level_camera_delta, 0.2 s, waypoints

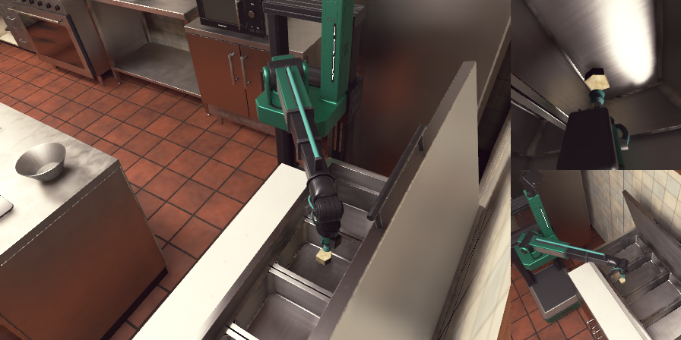R 117 1049 692, 0 100 0, -73 0 -69, 40. Camera 1121, -7 70 71, 99 10 0

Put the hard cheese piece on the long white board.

R497499501500504500500
